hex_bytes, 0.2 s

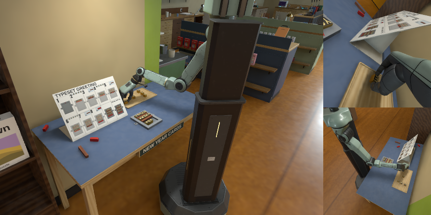R -252 804 1423, -15 98 14, -82 -4 -57, 11, tips 20 34 149, 21 77 150, 8 52 90, -13 49 80. Base. Camera 835, 2 51 86, 100 -4 0

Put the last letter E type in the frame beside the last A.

800800800800800800EA78047DF801800810802800800800800800800800800800
